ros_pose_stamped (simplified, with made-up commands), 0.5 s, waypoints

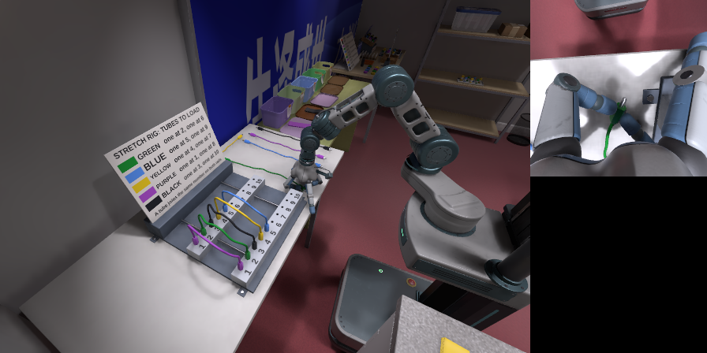R 547 -23 792, 1 0 -100, 80 60 0, 13, tips 0 -16 126, 125 0 137, 0 16 125, -126 0 136. Base. Camera 384 711 1515, 31 -69 -66, -91 -42 1
pose: {position: {x: 0.5469, y: -0.0232, z: 0.7917}, orientation: {x: 0.449, y: 0.894, z: 0.000, w: 0.004}}
gripper: {position: 0.0133}
thumb: {thumb_x: 0.0000, thumb_y: -0.0162, thumb_z: 0.1259}
index: {index_x: 0.1255, index_y: 0.0000, index_z: 0.1367}
middle: {middle_x: 0.0000, middle_y: 0.0161, middle_z: 0.1253}
ring: {ring_x: -0.1261, ring_y: 0.0000, ring_z: 0.1361}
base: {forward: 0.0000, left: 0.0000, turn_left: 0.000}

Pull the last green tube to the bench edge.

pose: {position: {x: 0.5396, y: -0.0245, z: 0.8168}, orientation: {x: 0.441, y: 0.898, z: 0.003, w: 0.004}}
gripper: {position: 0.0000}
thumb: {thumb_x: 0.0000, thumb_y: -0.0132, thumb_z: 0.1249}
index: {index_x: 0.1150, index_y: 0.0000, index_z: 0.1452}
middle: {middle_x: 0.0000, middle_y: 0.0111, middle_z: 0.1232}
ring: {ring_x: -0.1155, ring_y: 0.0000, ring_z: 0.1447}
base: {forward: 0.0000, left: 0.0001, turn_left: 0.000}
